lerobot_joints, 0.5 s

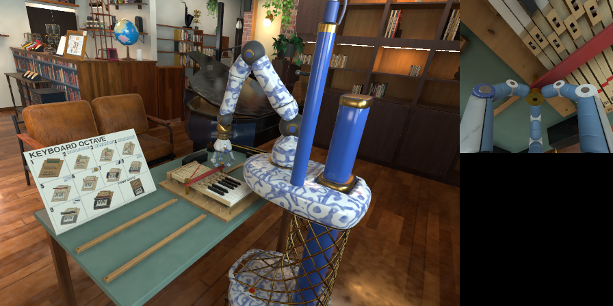R joints -25 30 -15 134 24 17 -31, 378 62 78, 0 -1 -100, 94 34 0, 20, tips 0 -20 132, 15 9 131, -16 8 132. Torso joints 575. Base. Camera -363 1015 650, 54 -75 -38, -79 -61 8
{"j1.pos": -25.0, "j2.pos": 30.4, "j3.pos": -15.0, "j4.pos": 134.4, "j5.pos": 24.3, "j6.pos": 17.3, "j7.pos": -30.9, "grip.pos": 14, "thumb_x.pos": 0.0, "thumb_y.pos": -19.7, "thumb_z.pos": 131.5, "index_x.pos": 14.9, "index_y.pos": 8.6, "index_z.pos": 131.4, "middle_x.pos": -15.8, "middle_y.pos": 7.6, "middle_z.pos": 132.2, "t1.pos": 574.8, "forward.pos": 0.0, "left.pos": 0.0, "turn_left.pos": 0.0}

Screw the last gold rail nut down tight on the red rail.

{"j1.pos": -37.7, "j2.pos": 32.9, "j3.pos": -29.6, "j4.pos": 134.7, "j5.pos": 45.7, "j6.pos": 21.7, "j7.pos": 14.0, "grip.pos": 4, "thumb_x.pos": 0.0, "thumb_y.pos": -11.9, "thumb_z.pos": 127.4, "index_x.pos": 6.2, "index_y.pos": 4.3, "index_z.pos": 125.7, "middle_x.pos": -4.1, "middle_y.pos": -0.1, "middle_z.pos": 124.0, "t1.pos": 574.6, "forward.pos": 0.0, "left.pos": 0.0, "turn_left.pos": 0.0}
